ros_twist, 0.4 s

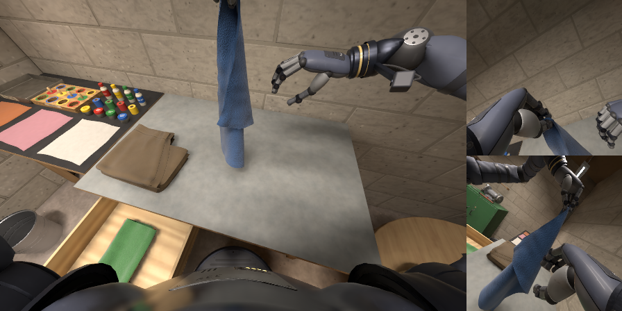R 491 -131 1145, 13 53 -84, 21 81 54, 38, tips 15 20 125, 21 74 125, 4 73 125, -12 74 122, -28 76 109. L 500 3 1326, 41 -24 -88, -89 9 -44, 0, tips 16 -37 125, 21 -52 126, 3 -50 125, -13 -47 121, -28 -49 109. Base. Head 0 53. Camera 125 0 1367, 61 0 -80, 0 -100 0

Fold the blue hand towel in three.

right_twist: {linear: {x: -0.004, y: -0.139, z: 0.014}, angular: {x: -0.18, y: 0.08, z: -0.49}}
right_gripper: {position: 0.038}
right_thumb: {thumb_x: 0.000, thumb_y: 0.000, thumb_z: 0.000}
right_index: {index_x: 0.000, index_y: 0.000, index_z: 0.000}
right_middle: {middle_x: 0.000, middle_y: 0.000, middle_z: 0.000}
right_ring: {ring_x: 0.000, ring_y: 0.000, ring_z: 0.000}
right_little: {little_x: 0.000, little_y: 0.000, little_z: 0.000}
left_twist: {linear: {x: 0.000, y: 0.000, z: 0.000}, angular: {x: 0.00, y: 0.00, z: 0.00}}
left_gripper: {position: 0.000}
left_thumb: {thumb_x: 0.000, thumb_y: 0.000, thumb_z: 0.000}
left_index: {index_x: 0.000, index_y: 0.000, index_z: 0.000}
left_middle: {middle_x: 0.000, middle_y: 0.000, middle_z: 0.000}
left_ring: {ring_x: 0.000, ring_y: 0.000, ring_z: 0.000}
left_little: {little_x: 0.000, little_y: 0.000, little_z: 0.000}
cmd_vel: {linear: {x: 0.000, y: 0.000}, angular: {z: 0.000}}
head: {pan: 0.00, tilt: 0.00}
